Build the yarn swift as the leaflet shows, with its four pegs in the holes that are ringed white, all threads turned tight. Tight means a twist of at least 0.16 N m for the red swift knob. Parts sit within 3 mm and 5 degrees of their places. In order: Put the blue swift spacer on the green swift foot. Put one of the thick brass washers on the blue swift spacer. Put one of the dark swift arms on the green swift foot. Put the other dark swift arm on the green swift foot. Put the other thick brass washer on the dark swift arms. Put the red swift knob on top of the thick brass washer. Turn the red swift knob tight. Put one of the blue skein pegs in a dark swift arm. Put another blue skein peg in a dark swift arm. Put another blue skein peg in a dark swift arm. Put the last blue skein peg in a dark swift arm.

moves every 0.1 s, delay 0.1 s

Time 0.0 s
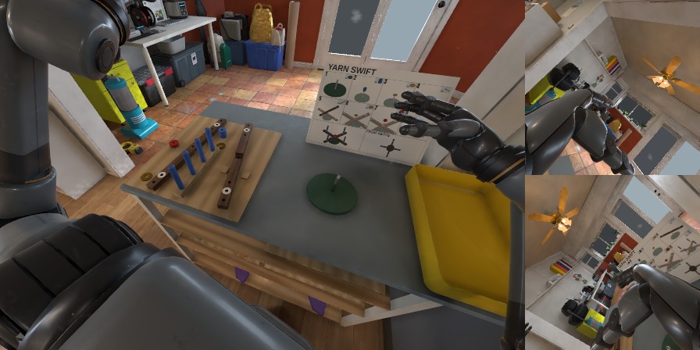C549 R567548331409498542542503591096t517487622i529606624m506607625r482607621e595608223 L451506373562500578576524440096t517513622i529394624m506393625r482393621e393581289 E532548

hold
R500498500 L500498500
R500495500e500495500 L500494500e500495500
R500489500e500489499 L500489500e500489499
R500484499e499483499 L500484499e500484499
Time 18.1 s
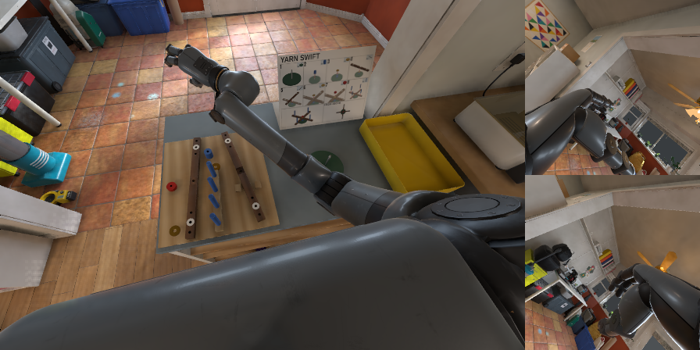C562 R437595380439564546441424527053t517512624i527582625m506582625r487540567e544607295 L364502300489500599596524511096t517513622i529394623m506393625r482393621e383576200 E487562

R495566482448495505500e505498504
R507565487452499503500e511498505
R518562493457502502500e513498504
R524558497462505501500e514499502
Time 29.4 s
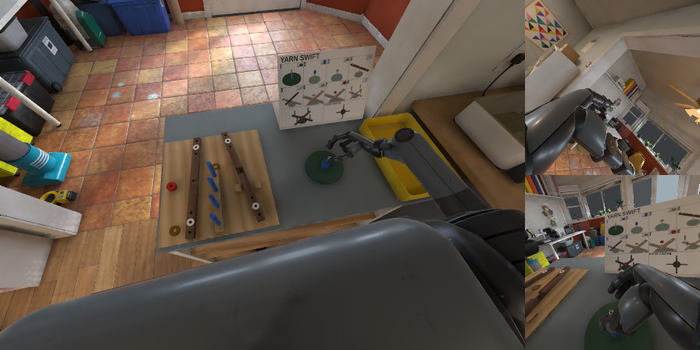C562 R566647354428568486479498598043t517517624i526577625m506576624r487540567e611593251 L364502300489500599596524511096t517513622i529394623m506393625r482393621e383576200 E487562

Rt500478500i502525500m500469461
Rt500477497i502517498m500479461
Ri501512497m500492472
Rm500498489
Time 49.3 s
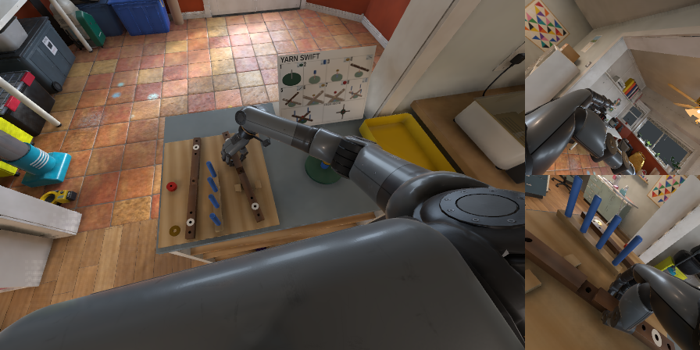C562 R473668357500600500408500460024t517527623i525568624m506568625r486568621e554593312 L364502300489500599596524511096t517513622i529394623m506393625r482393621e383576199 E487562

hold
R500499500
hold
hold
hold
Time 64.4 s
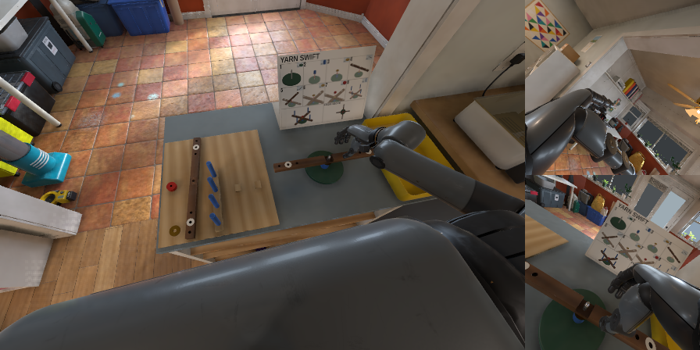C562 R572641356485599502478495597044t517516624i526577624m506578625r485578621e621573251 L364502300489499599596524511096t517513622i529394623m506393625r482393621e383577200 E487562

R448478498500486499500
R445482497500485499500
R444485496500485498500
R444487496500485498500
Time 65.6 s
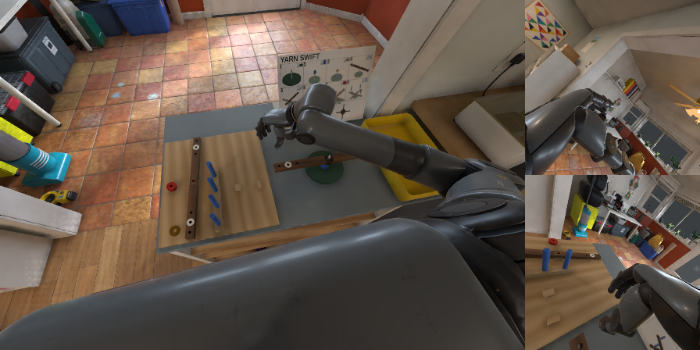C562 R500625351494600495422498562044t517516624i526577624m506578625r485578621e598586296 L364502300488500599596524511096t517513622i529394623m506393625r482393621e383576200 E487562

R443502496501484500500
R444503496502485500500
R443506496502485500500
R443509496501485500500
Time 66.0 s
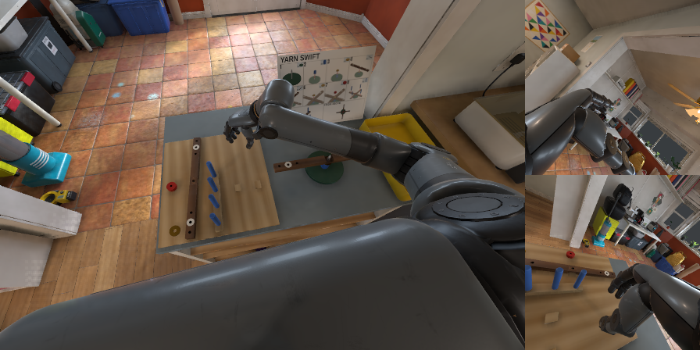C562 R478626349496600496411498545044t517516624i526577624m506578625r485578621e584589305 L364502300488500599596524511096t517513622i529394623m506393625r482393621e383576199 E487562

R444512496501485500500
R445515497502485500500
R448521497502485500500
R450526497502485500500
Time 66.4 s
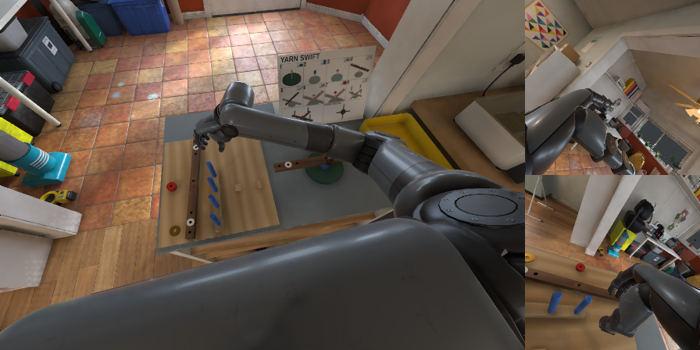C562 R454631347498600496403499523044t517516624i526577624m506578625r485578621e562589313 L364502300488500599596524511096t517513622i529394623m506393625r482393621e383576200 E487562

R455533497502485500500
R462539498502486500500
R475540499502488501500
R486536499501490501500
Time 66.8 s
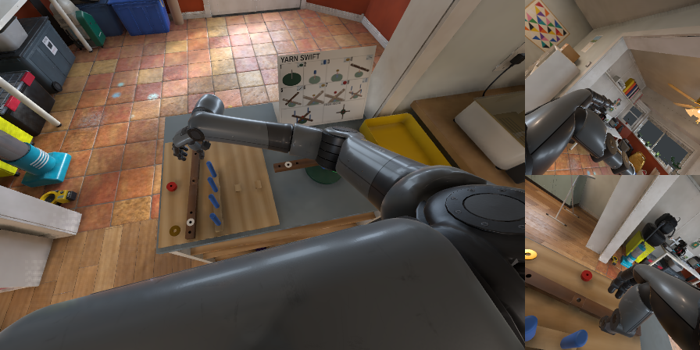C562 R433647346501600499400501498044t517516624i526577624m506578625r485578621e537588314 L364502300488500599596524511096t517513622i529394623m506393625r482393621e383576200 E487562

R495527500501494501500
R499517500501496501500
R501508500
hold
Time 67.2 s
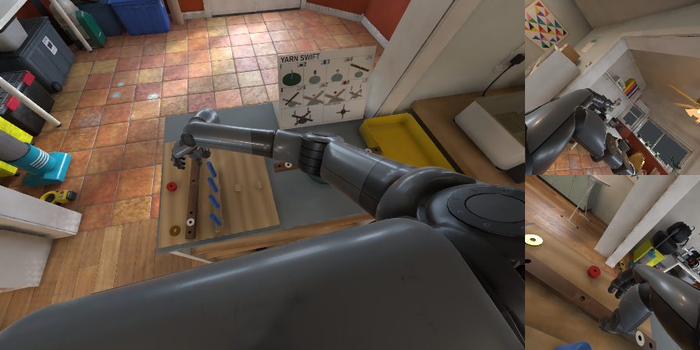C562 R431657346500600500401500488044t517516624i526577624m506578625r485578621e532589312 L364502300489500599596524511096t517513622i529394623m506393625r482393621e383576200 E487562

R500501501
hold
hold
R501505501t500502500i500498500m500497500r500498500
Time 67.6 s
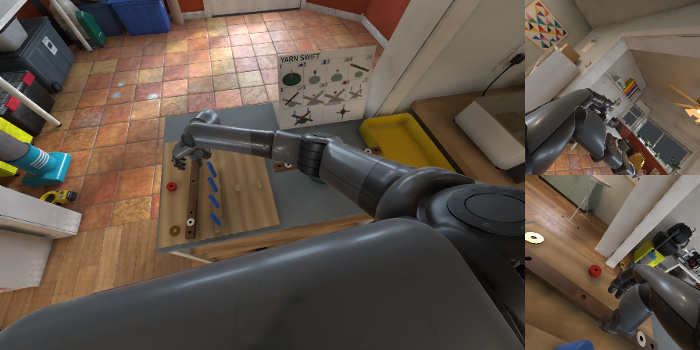C562 R431657346500600500401500488044t517516624i526577624m506578625r485578621e532589312 L364502300489500599596524511096t517513622i529394623m506393625r482393621e383577200 E487562

R500511502t500504500i500499501m500499500r500497500
R500518501t501509499i500496500m500498499
R499522501t500504500i500496500m500496500r500496500
R500519501t500504500i499494500m500495500r500495500
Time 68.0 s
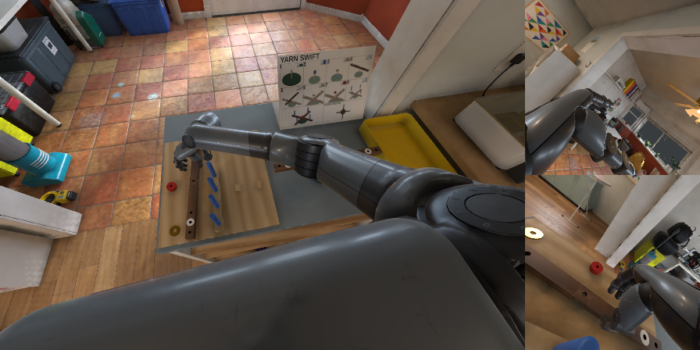C562 R431661346500600500401500488039t517520623i526576625m506576625r485576621e529589310 L364502300489500599596524511096t517513622i529394623m506393625r482393621e383576200 E487562

R500513500t500502500
R500507500t500503500i500495500m500495500r500495500
R500503500t500503500i499494500m500495500r500496500
Rt500503500m500495500r500496500
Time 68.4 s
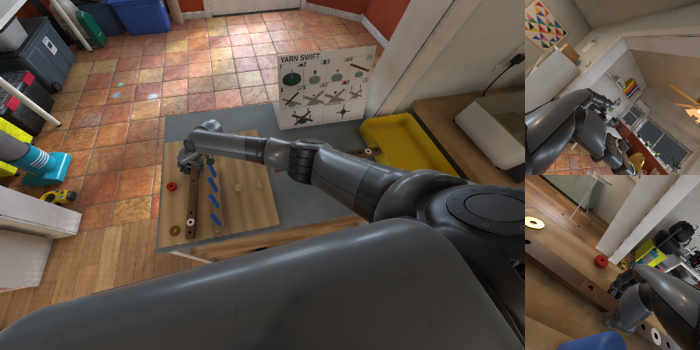C562 R431668346500600500401500489028t517524623i526569625m506570625r485570621e526590308 L364502300489500599596524511096t517513622i529394623m506393625r482393621e383576200 E487562

Rt500499500i500499500m500499500r500495500
Rt501511497i500494498m500498499r500495500
Rt502523493i499489496m500495498r500498499
Rt503531490i499485495m500493497r500496499
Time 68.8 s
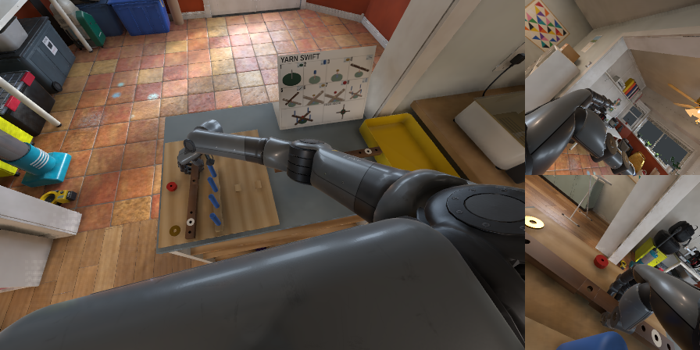C562 R431668347500600500401500488025t517526623i525567624m506567624r486567621e526590308 L364502300489500599596524511096t517513622i529394623m506393625r482393621e383577200 E487562

Rt503529490
R500497500t503529490i499484495m500492497r500496499
R500493500
R500484500r500495499
R500473500r500496499
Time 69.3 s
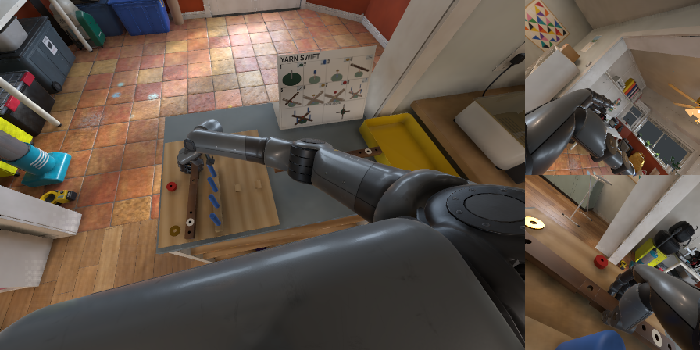C562 R431666346500600500401500489024t517526623i525567624m506567624r486567621e528590309 L364502300489500599596524511096t517513622i529394623m506393625r482393621e383576199 E487562

R501462499
R503453500e519488516
R509450501
R517451502499499500500
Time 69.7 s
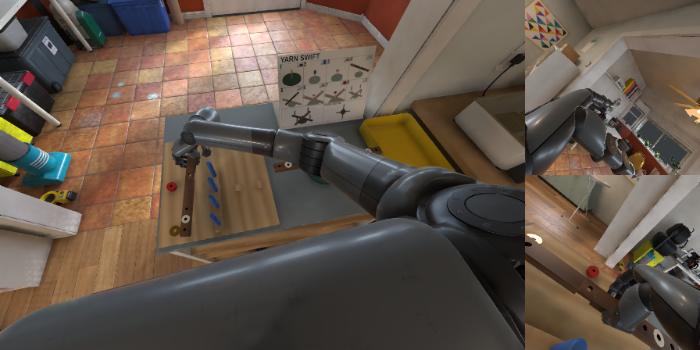C562 R431649347499600501401500489024t517526623i525567624m506567624r486567621e536586315 L364502300489500599596524511096t517513622i529394623m506393625r482393621e383577200 E487562

R528456504
R537462505499499500500
R545469506498498499500
R549476507498498499500
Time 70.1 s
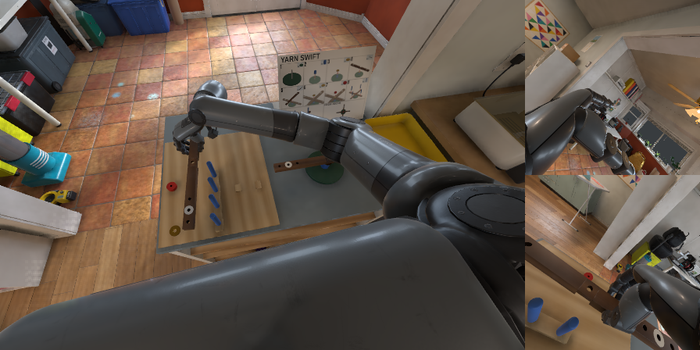C562 R444631348499600501401499487024t517526623i525567624m506567624r486567621e552583319 L364502300489500599596524511096t517513622i529394623m506393625r482393621e383577200 E487562

R551482507
R552486507499499500500
R555490507499498499500
R555493507498498499500e541491491
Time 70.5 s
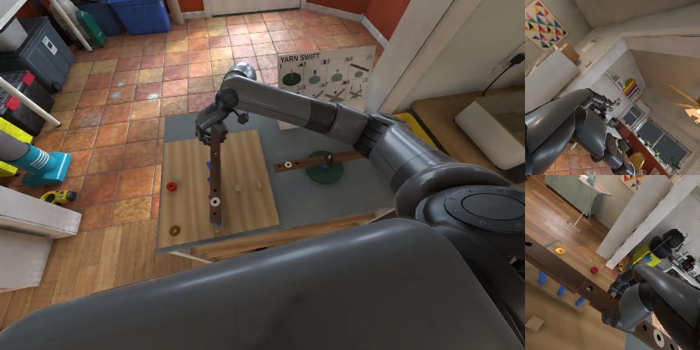C562 R463624351499600500401499486024t517526623i525567624m506567624r486567621e566581318 L364502300489500599596524511096t517513622i529394623m506393625r482393621e383577199 E487562

R555496508e540489489
R555498509
R555500508499499499500
R556502508499498499500
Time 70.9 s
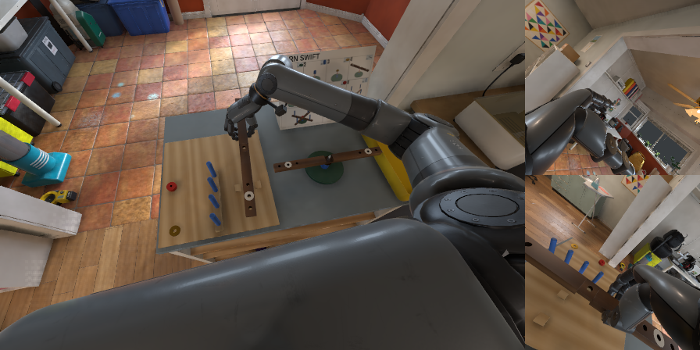C562 R489622355500600499401500484024t517526623i525567624m506567624r486567621e587577311 L364502300489500599596524511096t517513622i529394623m506393625r482393621e383577199 E487562

R555504508
R555506508498499500500
R555507508498498499500
R553508508
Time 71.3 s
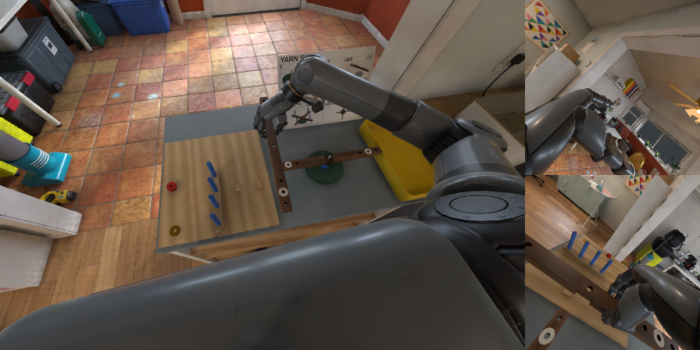C562 R513624358500600498402500482024t517526623i525567624m506567624r486567621e599573303 L364502300489500599596524511096t517513622i529394623m506393625r482393621e383577199 E487562

R553510508
R553512507499499500500e516491486
R553514507e514492487
R552517507499499499500e510495490
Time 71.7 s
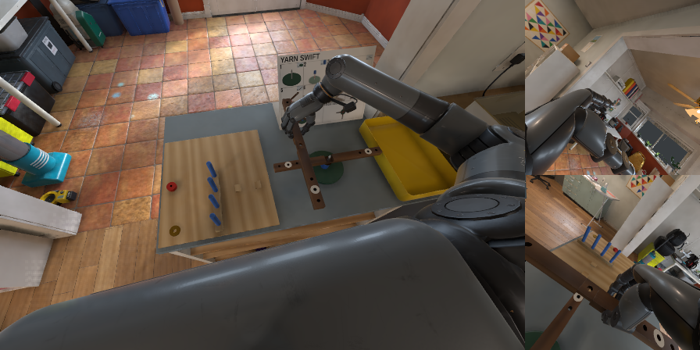C562 R532628361500600497402500480024t517526623i525567624m506567624r486567621e605571298 L364502300489500599596524511096t517513622i529394623m506393625r482393621e383577199 E487562

R549520507499499499500e506499493
R547524507499498499500e503501494
R539526506
R528528503
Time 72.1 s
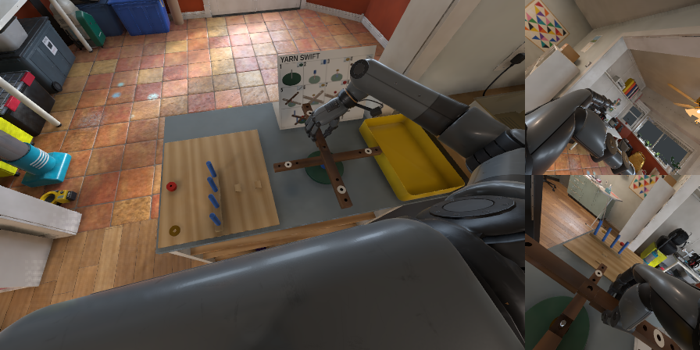C562 R554636364501600496402500478024t517526623i525567624m506567624r486567621e608570295 L364502300489500599596524511096t517513622i529394623m506393625r482393621e382576200 E487562

R515524502
R506516501
R501508501
hold
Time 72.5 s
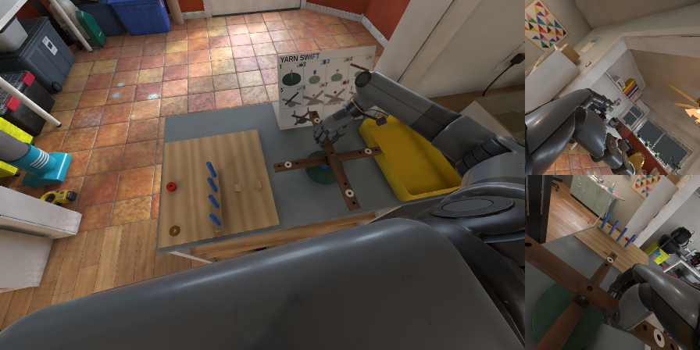C562 R562647365501600496402500478024t517526623i525567624m506567624r486567621e606574295 L364502300489500599596524511096t517513622i529394623m506393625r482393621e383576199 E487562

hold
R500499500
hold
hold
hold
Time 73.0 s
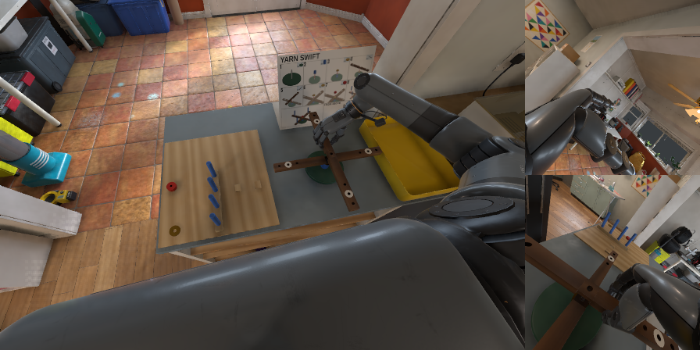C562 R562647365501600496402500478024t517526623i525567624m506567624r486567621e606574295 L364502300489500599596524511096t517513622i529394623m506393625r482393621e383576199 E487562

R500501500m500493498r500495498
R501502501499500499500
R501502501
R500502501r500497499
R500504500
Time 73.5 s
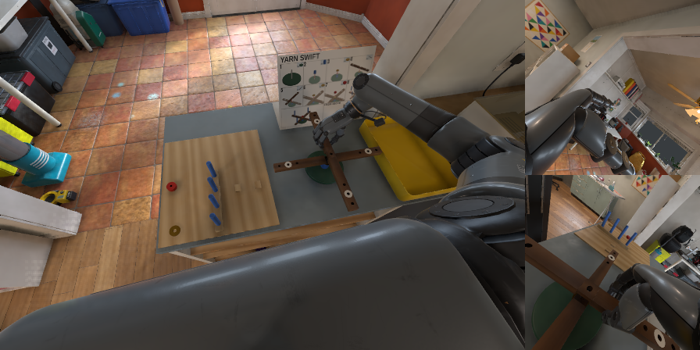C562 R562648365502600495402501478024t517526623i525567624m506567624r486567620e605575296 L364502300489500599596524511096t517513622i529394623m506393625r482393621e383576199 E487562

R500505500
R500506499
R500506499
R500507500
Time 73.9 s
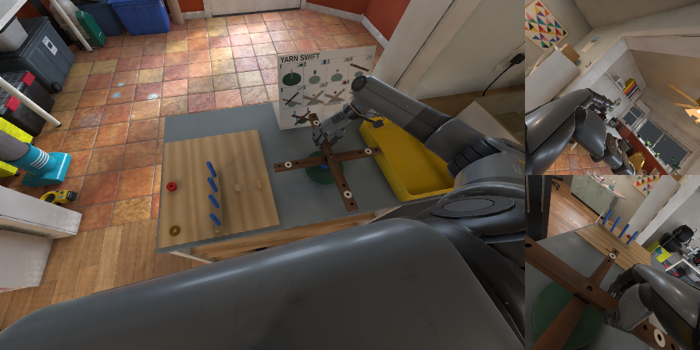C562 R562650366502600495402501478024t517526623i525567624m506567624r486567620e605575296 L364502300489500599596524511096t517513622i529394623m506393625r482393621e383576200 E487562

R500506500
R500505500
R500503500
R500502500
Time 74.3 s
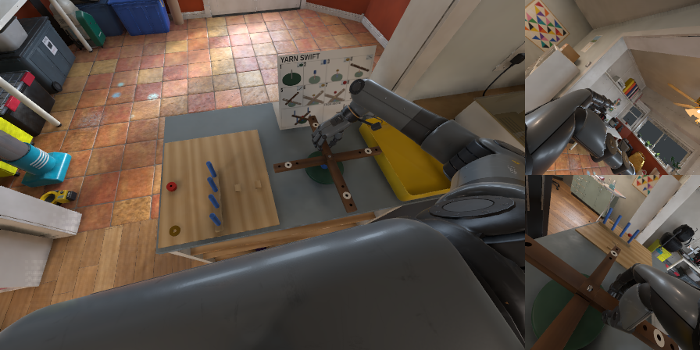C562 R562653365502600495402501478024t517526623i525567624m506567624r486567620e604577296 L364502300489500599596524511096t517513622i529394623m506393625r482393621e383576200 E487562

R500500500
hold
hold
R500502500498501500500
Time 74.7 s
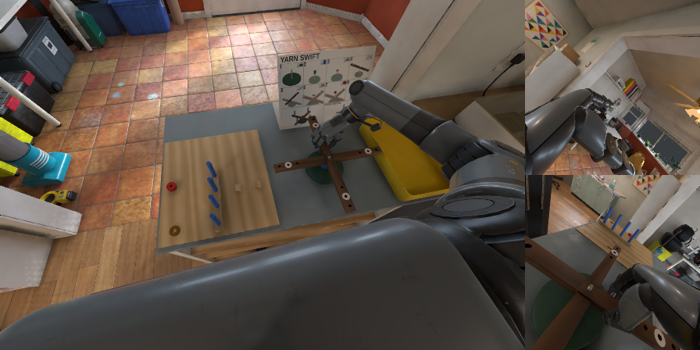C562 R562654365502600495402501478024t517526623i525567625m506567624r486567620e604577296 L364502300489500599596524511096t517513622i529394623m506393625r482393621e383576199 E487562

R500504499
R500503500
R500501500
R500500500
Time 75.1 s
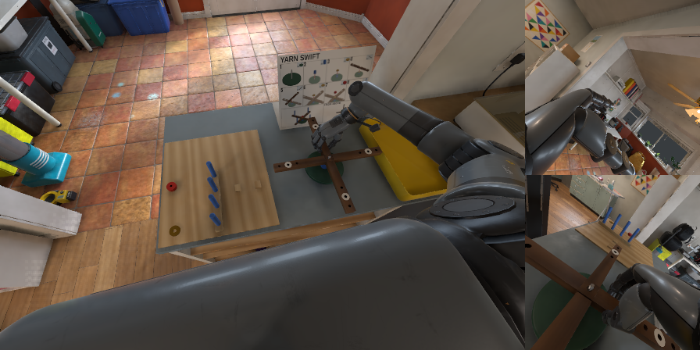C562 R562655365502600493402501479024t517526623i525567625m506567624r486567620e603578297 L364502300489500599596524511096t517513622i529394623m506393625r482393621e383576199 E487562

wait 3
Rt502515496i499492498m500496499r500498500
Rt499500500i500499500m500499500r500499500
Rt500499500i500501500m500501500r500501500
Rt500499500i500502500m500502500r500502500
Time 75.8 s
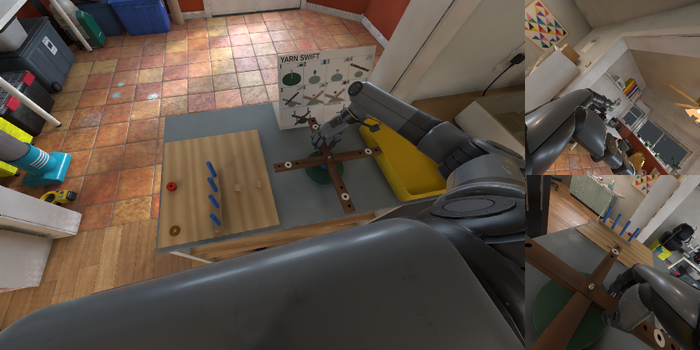C562 R562655365502600494402501479026t517525624i525568625m506567624r486567621e603578297 L364502300489500599596524511096t517513622i529394623m506393625r482393621e383576200 E487562

Rt500499500i500502500m500503500r500503500
Rt500498500i500503500m500503500r500503500
Rt500493500i501506500m500506500r499506500
Rt500494500
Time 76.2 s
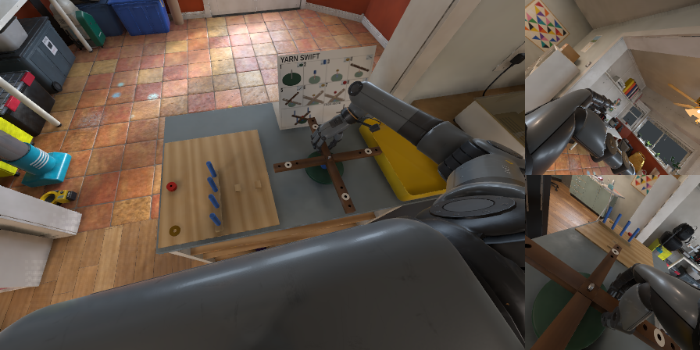C562 R562655365502600493402501479033t517522624i526572625m506572624r485571621e603578297 L364502300489500599596524511096t517513622i529394623m506393625r482393621e383576200 E487562

Rt500496500
Rr500502500
R500498500
R500494500
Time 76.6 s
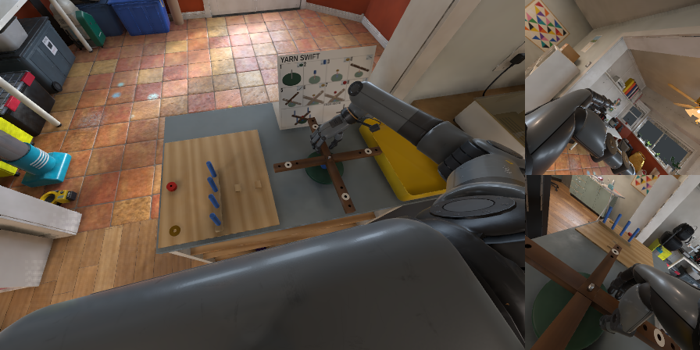C562 R562655365502600493402501479041t517518624i526575625m506575624r485575621e603578297 L364502300489500599596524511096t517513622i529394623m506393625r482393621e383576200 E487562

R500486499
R500479499
R500477499
R501483500
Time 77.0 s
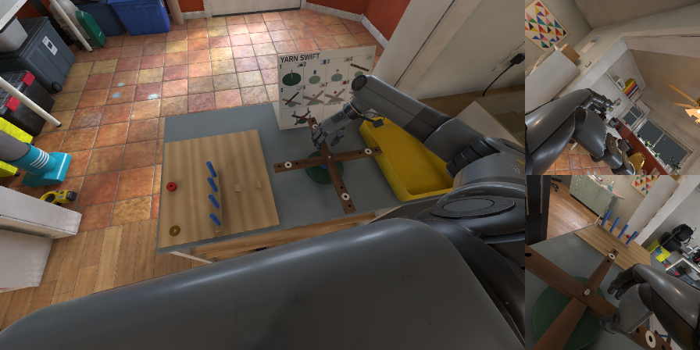C562 R562648365502600494402501479041t517518624i526575625m506575624r485576621e605576296 L364502300489500599596524511096t517513622i529394623m506393625r482393621e383576200 E487562

R500491500
R500496501
R500499500
hold
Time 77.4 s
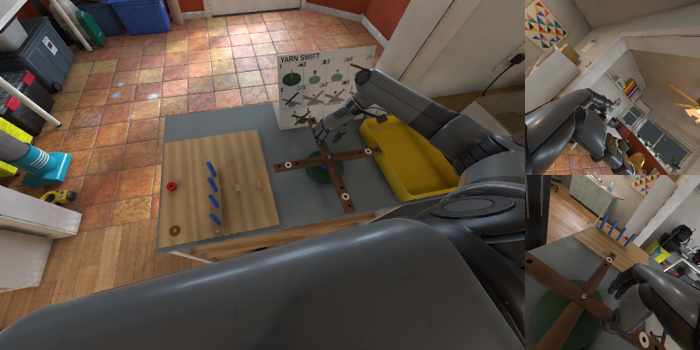C562 R562645365502600493402501479041t517518624i526575625m506575624r485576621e606573296 L364502300489500599596524511096t517513622i529394623m506393625r482393621e383576199 E487562

hold
Ri500501500m500499500
Rt500493501i501509501m500491497r500495498
Rt500482501i502517501m500478481r502479488
Rt500476500i502525500m500471462r502468468
Rt500476497i502521498m500479456r502471454
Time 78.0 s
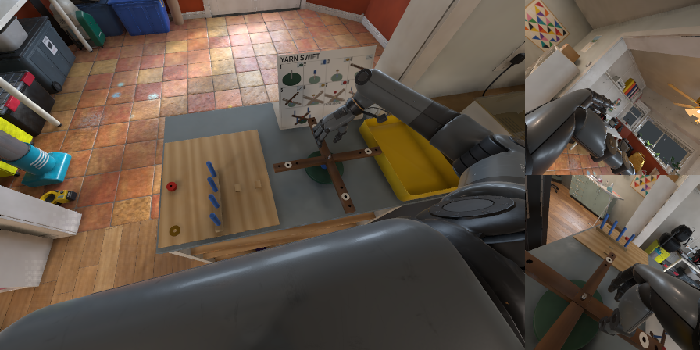C562 R562645365502600493402501479050t517507625i527588626m506559614r486562614e606573296 L364502300489500599596524511096t517513622i529394623m506393625r482393621e383576200 E487562

Rm500491471r500486462
Rm500499488r500496478
Ri500502499m500499496
Rr500500496
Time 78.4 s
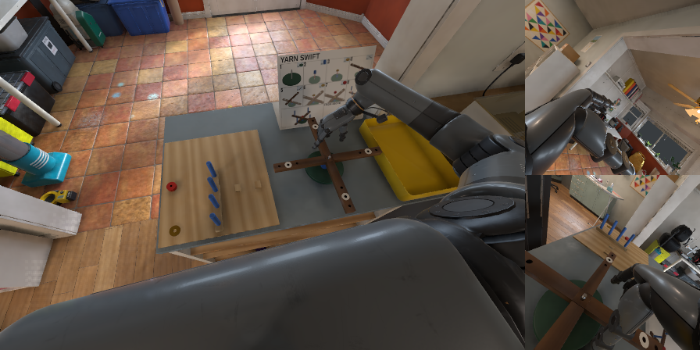C562 R562645365502600493402501479070t517488622i529604624m506544577r487540570e606573296 L364502300489500599596524511096t517513622i529394623m506393625r482393621e383576200 E487562

R499500500500499500500t500509502i500498501
R496499498t500515502i499493500
R490498494500499500500t500517498i499490500
R482497489500498500500t500513493i499489498
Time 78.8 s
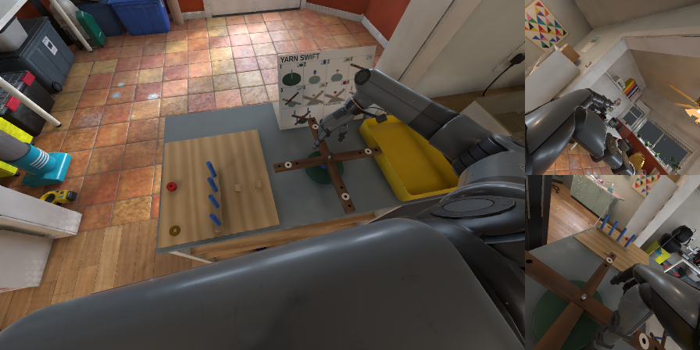C562 R561645365502600493403501478056t517498624i528597626m506543575r487540567e606573295 L364502300489500599596524511096t517513622i529394623m506393625r482393621e383576199 E487562

R473496485500498500500t500512487i499490493e504497496
R464495480500497501500t500506492i499488486e504497496
R457494476501496501500t500504493i499491486e502499498
R454494474501495500500t501503495i500497493
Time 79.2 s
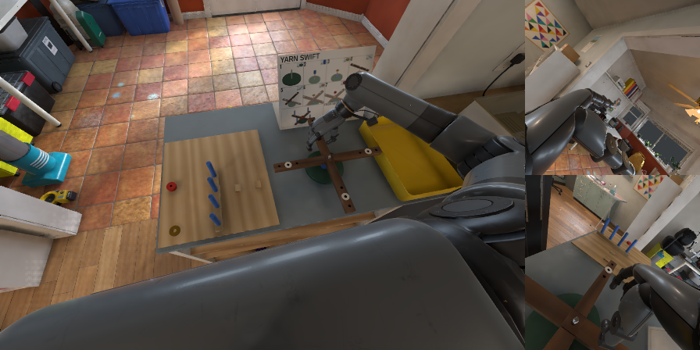C562 R548643358502600494403500474034t517512613i527581615m506543575r487540567e608573294 L364502300489500599596524511096t517513622i529394623m506393625r482393621e383576200 E487562

R452493473500495500500t500502499i500501501
R452493473500495501500t501505498i500497500m500500498r500500498
R452494474501496501500t500500499i500499498m500501500r500499500
R452495474501496501500i500499497r500499500
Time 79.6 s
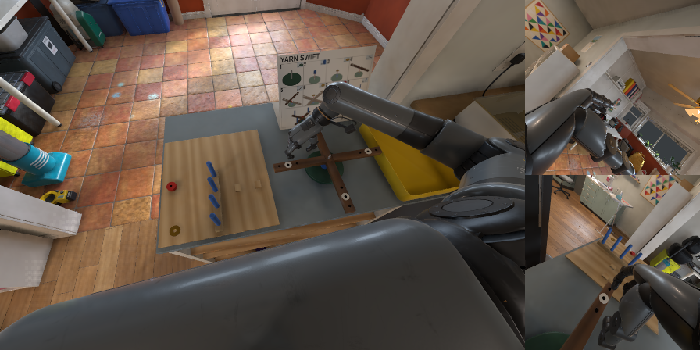C562 R530640347502600495405501468030t517514610i527580613m506543575r487540567e606575295 L364502300489500599596524511096t517513622i529394623m506393625r482393621e383576200 E487562

R452495473500495501500m500500501r500500501
R452495473500495501500
R452495473501495501500
R453496473501496501500
